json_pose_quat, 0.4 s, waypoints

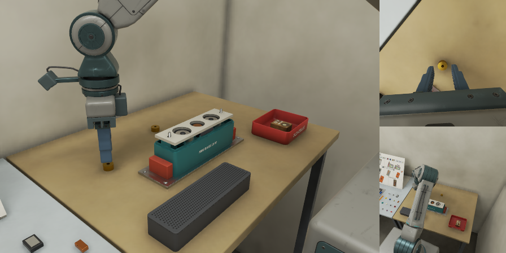R 563 245 841, 0 0 -100, 85 -53 0, 34. Camera 70 514 1138, 64 -65 -41, -70 -71 2
{"arm": {"position": [0.563, 0.245, 0.841], "rotation": [0.001, 0.874, 0.486, 0.001], "gripper": 0.034}}

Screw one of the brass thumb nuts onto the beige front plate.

{"arm": {"position": [0.562, 0.246, 0.815], "rotation": [0.003, 0.872, 0.490, 0.003]}}
